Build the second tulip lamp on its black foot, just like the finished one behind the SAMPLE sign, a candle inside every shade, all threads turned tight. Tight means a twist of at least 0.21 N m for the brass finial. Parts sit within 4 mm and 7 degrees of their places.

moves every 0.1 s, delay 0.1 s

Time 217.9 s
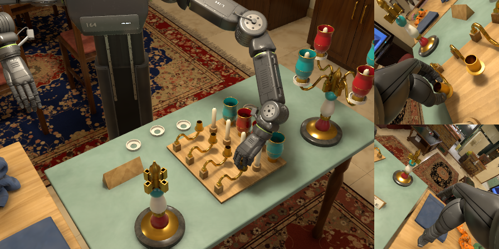C542 R391673472500600500557500418081t513490603i518589604m503590605r489590602l476588586e315627535 L544750480500600500581500558019t512477605i521446606m505446605r492466555l482467550e550667552

Lt502490497i499503498m500505498r500500498l501500499
Lt503481494i498506497m499507496l501500498
Lt503481494i499507498r500500497
Li499508498m500508497l500500498
L499494501i499509498r500500498l500500498
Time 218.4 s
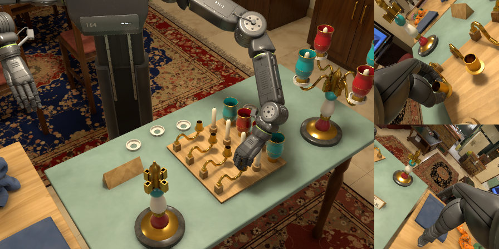C542 R391673472500600500557500418081t513490603i518589604m503590605r489590602l476588586e315627535 L544750480500600500581500558016t512476604i520446605m505448604r492466553l482467548e550667552

L499485501r500500498
L499476501t501483495r500500498l500500498
L500469502
L499466502t501485495i498511496r500500498l500499498
L499465502
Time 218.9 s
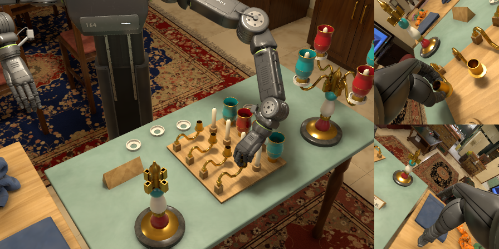C542 R391673472500600500557500418081t513490603i518589604m503590605r489590602l476588586e315627535 L544743480501600500581500558016t513475604i521445605m506448605r492467550l482467545e553662555

L493467504500497500500
L485470506500493500500i498510497r499499499l500499499
L474472510499487500500
L461474515499482500500e512476525
L452474519499478501500
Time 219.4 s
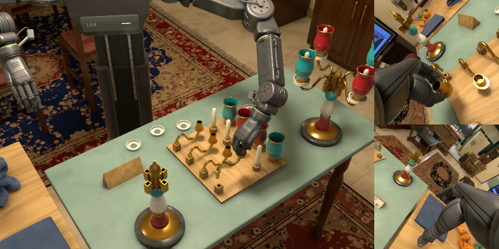C542 R391673472500600500557500418081t513490603i518589604m503590605r489590602l476588586e315627535 L539732482502600500576499565016t512475604i520446605m506448605r491466548l482465544e557655563

L446474521498476501500t502484495r500499499l500500499
L443474522498475502500
L442474522498475502500
L442473521498475502500
L443474521498474501500
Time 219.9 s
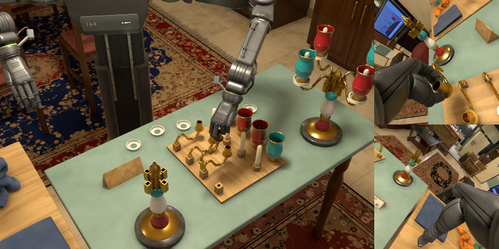C542 R391673472500600500557500418081t513490603i518589604m503590605r489590602l476588586e315627535 L518722490502600499551500586016t512475604i520446605m506448605r491465547l482465543e560648571

L445473519497474501500
L446473516497473501500
L448473511497473501500
L449474505497474501500
L452474497497474501500e480511443
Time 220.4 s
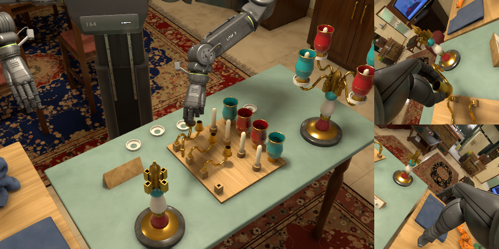C542 R391673472500600500557500418081t513490603i518589604m503590605r489590602l476588586e315627535 L497712496502600498518502598016t512475604i520446605m506448605r491465547l482465543e558651564

L453474488498474501500e472503431
L455474480498475501500e461472419
Re501500499 L458475472499475500500e449440415
L463474465498475499500e438420421
L467473460498474498500e429419434
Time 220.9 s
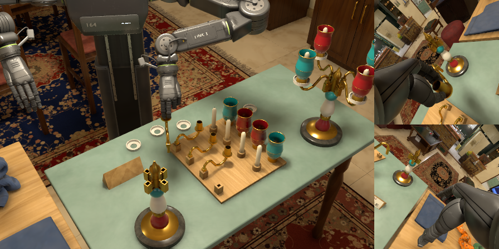C542 R391673472500600500557500418081t513490603i518589604m503590605r489590602l476588586e315627535 L478703490501600496484504599016t512475604i520446605m506448605r491465547l482465543e543640534

L468472457498474498500e427430449
L466472457498474499500e424443460
L465473456498474499500e424453469
L464473456498474500500e424463476
L463473456498474500500e424470482
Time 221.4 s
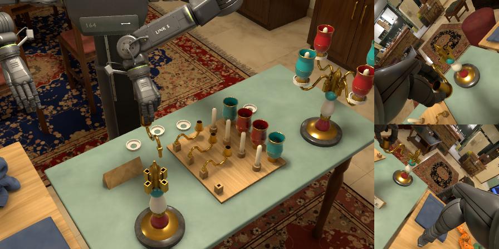C542 R391673472500600500557500418081t513490603i518589604m503590605r489590602l476588586e315627535 L465693472505600496451506587016t512475604i520446605m506448605r491465547l482465543e514617517

L463474456498475500500e423477487
L466479460497477500500e427487490
L473489468497482500500e440498492
L481503479498487500500e455506494
L491515489e470509495
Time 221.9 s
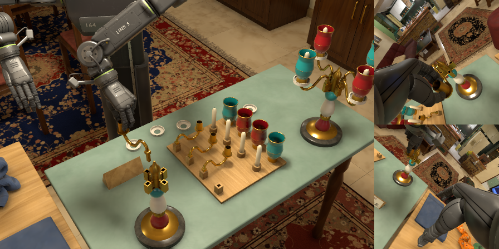C542 R390673472500600500557500418081t513490603i518589604m503590605r489590602l476588586e315627535 L452686456507600496426508567016t512475604i520446605m506448605r491465547l482465543e487612513

L497520496
hold
L501507501
hold
hold
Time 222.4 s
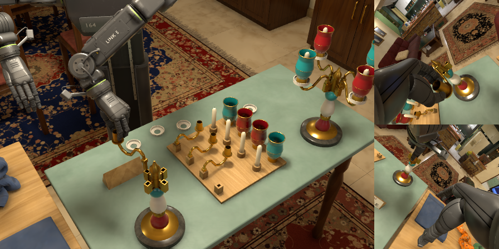C542 R391673472500600500557500418081t513490603i518589604m503590605r489590602l476588586e315627535 L450691454507600495424508564016t512475604i520446605m506448605r491465547l482465543e483614512

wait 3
L502499501
L503499501
hold
Lt503485495i498511496r500499499
hold
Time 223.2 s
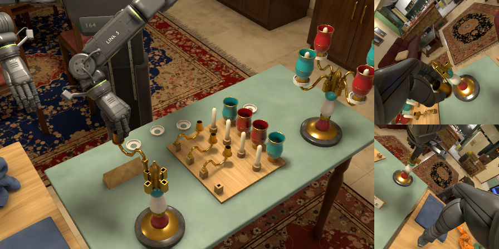C542 R391673472500600500557500418081t513490603i518589604m503590605r489590602l476588586e315627535 L451691454507600495424508564016t512475604i520446605m506448605r491465547l482465543e484614512

hold
L502500502500499502500
L503501502501499503500
L503501502501499503500
L503500502
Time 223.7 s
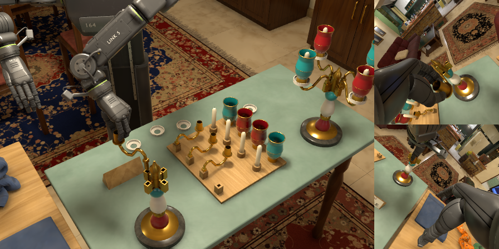C542 R390673472500600500557500418081t513490603i518589604m503590605r489590602l476588586e315627535 L451692454505600496423507563016t513475604i520446605m506448605r492464547l482465543e485614512

hold
hold
hold
L501499501500501500500
L501499501500502500500
hold
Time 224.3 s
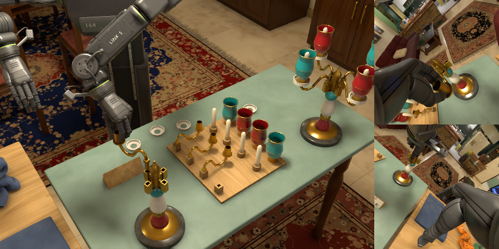C542 R390673472500600500557500418081t513490603i518589604m503590605r489590602l476588586e315627535 L451692454504600496423505564016t513475604i520446605m506448605r492464547l482465543e485614512

L501499501500502500500
hold
hold
hold
L501500502
L501502501501500500500
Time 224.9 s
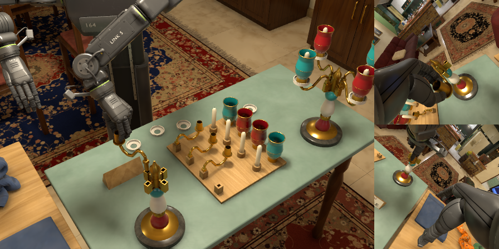C542 R391673472500600500557500418081t513490603i518589604m503590605r489590602l476588586e315627535 L451692454504600497424505565016t513475604i520446605m506448605r492464547l482465543e486614512

L501503501t501485495m499507497
L501504501
L501505502
L501505502
L501504502
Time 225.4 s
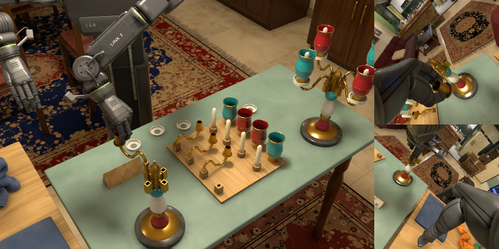C542 R391673472500600500557500418081t513490603i518589604m503590605r489590602l476588586e315627535 L451694454504600498424505565015t512475604i520446605m505448605r492464547l482465543e486616512

hold
hold
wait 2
L501500501499500501500
L500502501499499502500
L501505501499498502500
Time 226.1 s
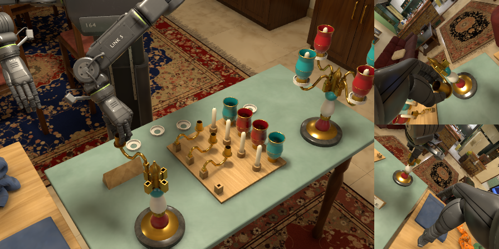C542 R391673472500600500557500418081t513490603i518589604m503590605r489590602l476588586e315627535 L451695454503600497424504565015t512475604i520446605m505448605r492464547l482465543e486616512

L501506501
L501506501
L501506502
L501506502
L501506502
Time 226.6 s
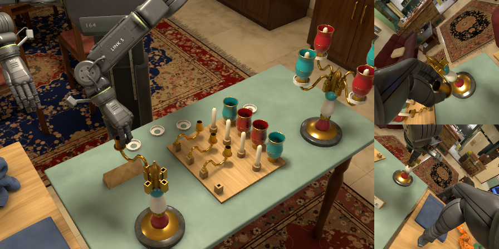C542 R391673472500600500557500418081t513490603i518589604m503590605r489590602l476588586e315627535 L451697454502600497423504564015t512475604i520446605m505448605r492464547l482465543e486618511

L501506501
L501506501
L501505501
hold
L501501502
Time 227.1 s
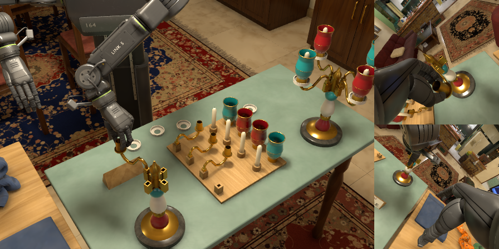C542 R391673472500600500557500418081t513490603i518589604m503590605r489590602l476588586e315627535 L451700454502600497423504564015t512476604i520446605m505449605r492464547l482465543e485620510

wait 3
Lt501492498i499506498m500503498
Lt501500500i500500501m500501500
Lt500501500i500499500m500499500
L501498501t500501500i500498500m500498500
L501488501t500501500m500498500e498493502
